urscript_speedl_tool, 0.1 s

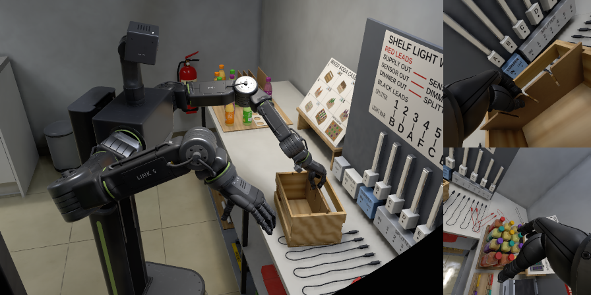R 50 555 605, 0 100 0, 97 0 -23, 81, tips 13 -10 103, 18 89 104, 3 90 105, -11 90 102, -24 88 86. L 339 858 1113, 2 100 0, -100 2 -5, 0, tips 12 -33 105, 19 -46 105, 5 -45 106, -9 -36 47, -19 -35 43. Base. Camera 1806, 0 52 85, 100 1 0

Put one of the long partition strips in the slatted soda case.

speedl(in_tool([0.000, 0.000, 0.000, 0.00, 0.00, 0.00]), a=5) # right
rq_move(0) # right
set_thumb([0.000, 0.000, 0.000]) # right
set_index([0.000, 0.000, 0.000]) # right
set_middle([0.000, 0.000, 0.000]) # right
set_ring([0.000, 0.000, 0.000]) # right
set_little([0.000, 0.000, 0.000]) # right
speedl(in_tool([0.000, 0.005, 0.049, 0.00, 0.00, 0.00]), a=5) # left
rq_move(255) # left
set_thumb([0.000, 0.000, 0.000]) # left
set_index([0.000, 0.000, 0.000]) # left
set_middle([0.000, 0.000, 0.000]) # left
set_ring([0.000, 0.000, 0.000]) # left
set_little([0.000, 0.000, 0.000]) # left
set_base([0.000, 0.000, 0.00])
